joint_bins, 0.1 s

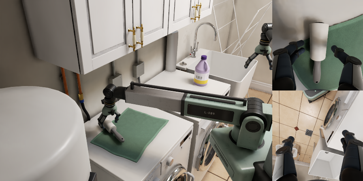R joints 2 112 143 0 -112 -70, 573 -183 286, 0 0 -100, 37 93 0, 126, tips 0 -75 146, 12 74 147, -12 74 147. L joints 60 88 266 5 -79 55, 432 783 54, 15 8 -98, 43 -90 -1, 73, tips 0 46 146, 12 -44 147, -12 -44 147. Torso joints 663. Camera -710 767 931, 86 -11 -50, -13 -99 -1

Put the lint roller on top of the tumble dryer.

128 128 128 128 128 128 255 128 128 128 128 128 128 128 128 128 128 128 128 128 128 128 134 128 120 128 128 134 128 128 134 128 128
